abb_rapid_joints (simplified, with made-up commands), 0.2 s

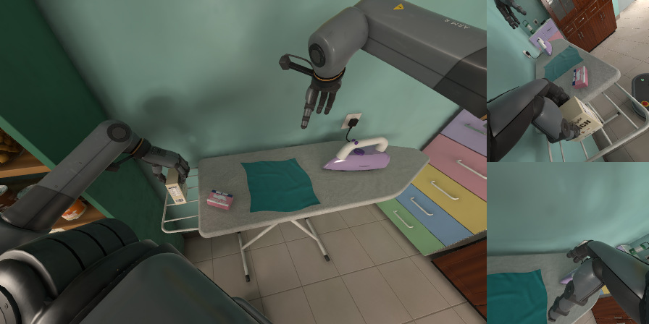R joints 106 25 -67 61 -110 85 -122, 616 123 1167, 0 0 -100, 100 0 0, 96, tips 17 -13 122, 29 106 124, 6 107 125, -18 107 121. L joints -44 50 52 131 101 -84 -45, 300 454 966, 0 0 -100, -70 72 0, 39, tips 17 -17 124, 26 -72 125, 6 -72 125, -15 -72 121. Torso joints 648. Camera 119 45 1407, 61 40 -69, 55 -84 0
T_ROB_R: MoveAbsJ [105.5,24.7,-67.2,61.0,-110.0,84.8,-122.0], v10, fine, tool0;
T_ROB_R: g_MoveTo 96.0;
T_ROB_R: Set_thumb [16.8,-12.7,121.9];
T_ROB_R: Set_index [29.1,105.9,123.5];
T_ROB_R: Set_middle [5.6,107.0,124.6];
T_ROB_R: Set_ring [-18.0,106.8,121.1];
T_ROB_L: MoveAbsJ [-43.7,50.1,52.1,131.2,101.0,-84.1,-44.7], v10, fine, tool0;
T_ROB_L: g_MoveTo 38.6;
T_ROB_L: Set_thumb [17.3,-17.3,123.9];
T_ROB_L: Set_index [25.8,-72.3,124.8];
T_ROB_L: Set_middle [5.6,-72.4,124.8];
T_ROB_L: Set_ring [-14.8,-72.2,120.9];
Set_torso [647.9];

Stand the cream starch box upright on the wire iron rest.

T_ROB_L: MoveAbsJ [-43.4,50.7,54.1,131.7,102.4,-85.3,-43.4], v80, fine, tool0;
T_ROB_L: g_MoveTo 42.0;
T_ROB_L: Set_thumb [16.5,-15.8,123.9];
T_ROB_L: Set_index [25.8,-73.6,124.8];
T_ROB_L: Set_middle [5.6,-74.4,124.8];
T_ROB_L: Set_ring [-14.8,-74.4,120.9];
